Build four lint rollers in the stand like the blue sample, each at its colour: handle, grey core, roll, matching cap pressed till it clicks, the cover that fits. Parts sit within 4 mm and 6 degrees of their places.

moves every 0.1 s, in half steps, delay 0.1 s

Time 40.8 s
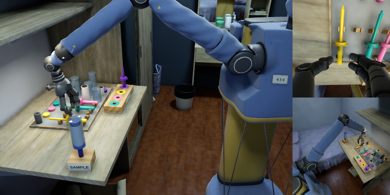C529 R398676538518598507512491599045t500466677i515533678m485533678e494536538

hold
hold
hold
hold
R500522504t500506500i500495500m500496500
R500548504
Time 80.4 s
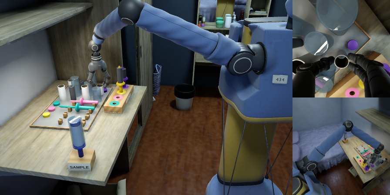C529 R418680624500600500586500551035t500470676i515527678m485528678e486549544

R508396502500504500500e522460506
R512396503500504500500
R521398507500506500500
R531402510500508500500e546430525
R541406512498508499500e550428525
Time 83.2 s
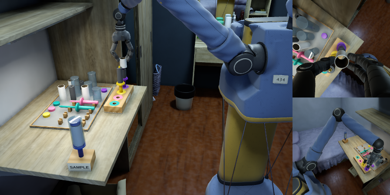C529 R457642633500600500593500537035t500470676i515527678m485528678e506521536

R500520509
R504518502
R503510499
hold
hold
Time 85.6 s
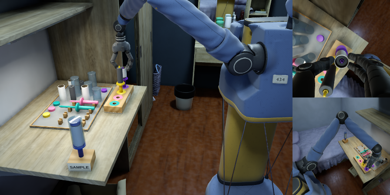C529 R456657635500600501595500531038t500468676i515529678m485529678e501527540

R480454500499536502500m500503500
R476472500500538500500t500499500
R469484501500538500500
R462486500500536500500m500501500
R462490500500536500500
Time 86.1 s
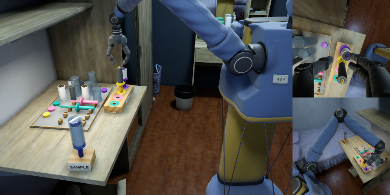C529 R449647635500600500600500494046t500465676i515533678m485533678e508518546

R464494501502536501500
R464498501501536503500e494506528
R465500499501536503500e492508532
R467506500500538500500e494510532
R469508501499538502500
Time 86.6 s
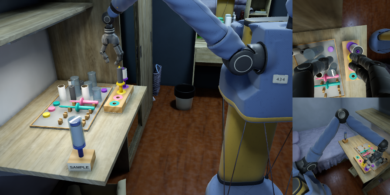C529 R438646636500600501591500460046t500465676i515533678m485534678e508518554

R472512503501536503500
R477512503502536501500
R478516501502536501500
R476518500501536503500
R478522501499536502500
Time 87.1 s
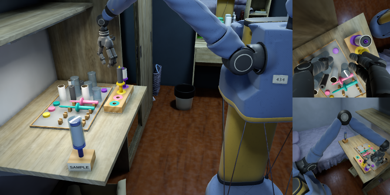C529 R431650637500600500574500433046t500465676i515533678m485534678e508518561

R479524502500536500500
R477528503502536501500
R478530501502536501500e478528525
R484532501502536501500e479528526
R488534501502538501500e483526527
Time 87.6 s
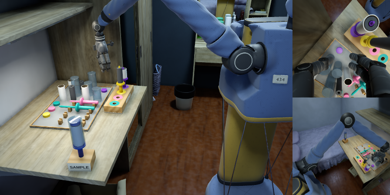C529 R423659638500600500543500410046t500465676i515533678m485534678e506522570

R491544500499536502500e480530528
R493556501499534502500
R497578503502534501500
R499590502502532501500
R502576501502524501500
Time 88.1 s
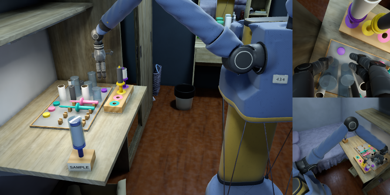C529 R421674639500600500513500401046t500465676i515533678m485534678e502528576

R504548500502516501500
R507522499502510501500
R505510498
hold
hold
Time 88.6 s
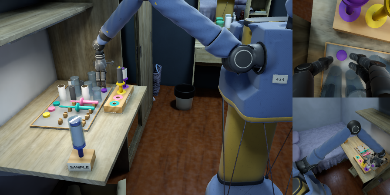C529 R421687639500600500499500400046t500465676i515533678m485534678e499534580

hold
hold
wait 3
R505516498e483526503
R507536499499502502500e478536505
R505542498e478538510
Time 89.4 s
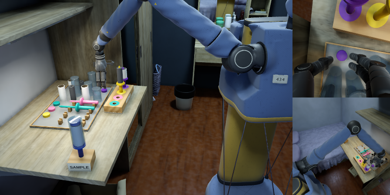C529 R422690639500600500499500400046t500465676i515533678m485534678e497537581

R503532499500500500500
R503516499
hold
hold
hold
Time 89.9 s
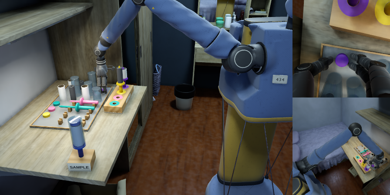C529 R422697639500600500498500400046t500465676i515534678m485534678e496540581

R501498498
R501500498
hold
R503500499
hold
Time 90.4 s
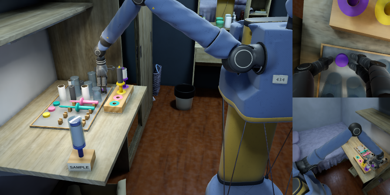C529 R422697639500600500498500400046t500465676i515534678m485534678e496540582

Ri500501500
Rt500504500i500496500m500497500
Ri500495500m500496500
R503498497t500504500
Rt500504500i500495500m500496500
R503498499t500504500i500495500m500496500
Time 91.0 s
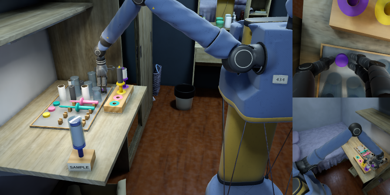C529 R422697639500600499498499400040t500469676i515531678m485531678e496540582

Rt500504500i500495500m500496500
Rt500499500i500495500m500501500
Rt500499500i500495500m500501500
R503494499t500506498i500496499m500496499
R503472499500496500500t500519494i500488496m500486496
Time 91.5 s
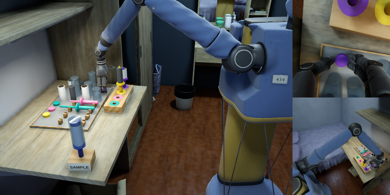C529 R422697639500600500498500400035t500470677i515526678m485529678e496540582

R503446499500492500500t500528489i500482493m500479493
R505414498500490500500t500521492i500485494m500484495
R512396497500486500500t500521492i500484494m500483495e524458480
R522390499500478500500t500522492i500482494m500481495e525456474
R533398500498470499500t500525490i500480493m500479493e527458475
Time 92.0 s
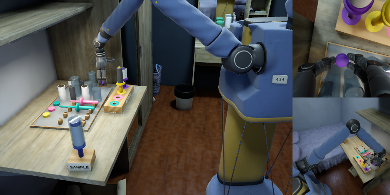C529 R423677639500600500509500400030t500474676i515525678m485527677e503527576

R542406500498466499500t500528488i500478492m500477492
R549414498498464499500t500529488i500477492
R551424495499462497500
R553436491497462497500m500476492
R566446480496464498500
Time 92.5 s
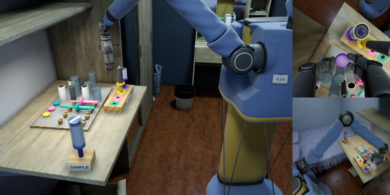C529 R435654639500600500541500409029t500474676i515525678m485527678e513514566

R581454472498468499500e522474444
R571472471498476499500
R548494476499484497500
R526504486499490497500
R514504493499494497500
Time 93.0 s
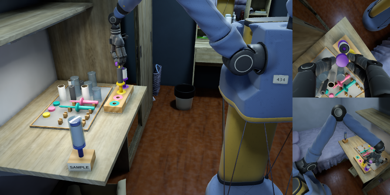C529 R451647633500600499561499421029t500474676i515525678m485527678e518509554

hold
R505496498
hold
hold
hold
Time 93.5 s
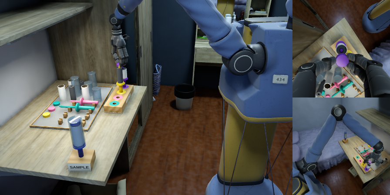C529 R452648632502600498563498422029t500474676i515525678m485527678e518509553

hold
hold
R515498511499500502500
R526500521
R526502521501500503500
R516506514501500503500
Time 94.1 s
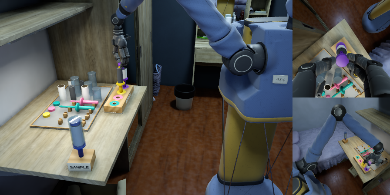C529 R455648635501600498563498422029t500474676i515525678m485527678e518508554

R508508506
R504508502
R503510499
R503510497
R503506497
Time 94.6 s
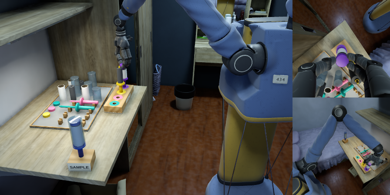C529 R457651636500600498563499422029t500474676i515525678m485527678e517509555

hold
hold
hold
R501510498
R501520498
R503514499
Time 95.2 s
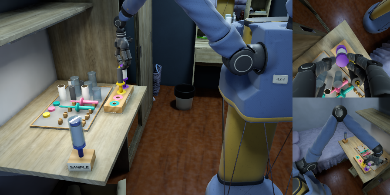C529 R457653636500600498563499422029t500474676i515525678m485527678e516510556

hold
R503498499
R503490499
R503490499
hold
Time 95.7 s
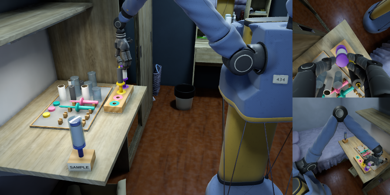C529 R456654636500600498563498422029t500474676i515525678m485527678e516510556

hold
R503494499
hold
hold
hold
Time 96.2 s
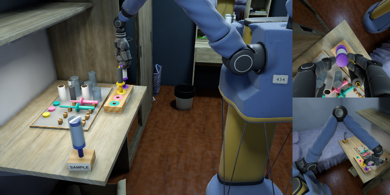C529 R457653636500600498563498422030t500474676i515525678m485527678e517510556

Rt500514495i500488496m500487496
Rt500499500i500499500m500499500
Rt500499500i500501500m500501500
R503492499t500498500i500503500m500503500
R501474498t500498500i500504500m500504500e499500497
R500448496t500493500i500509500m500508500e511490494
R492422490t500484500i500516500m500515500e526478492
R479410479t500486500m500512500e530474492
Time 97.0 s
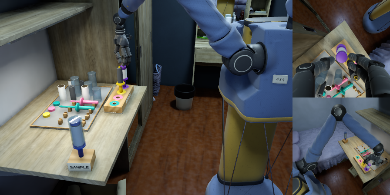C529 R455643635500600498563499422049t500464676i515535678m485536678e521506554

R455434459i500509500e513488491
R434472443500500500500
R422508435i500501500
R420526434
R426540437502500501500
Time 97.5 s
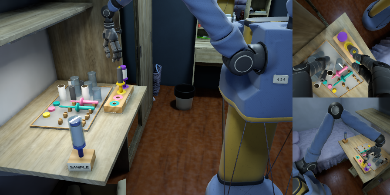C529 R437638621501600499563499422066t500455676i515543678m485543678e520506551

R435550441e451544486
R441564446e445552490
R446574455
R455586468
R464588479
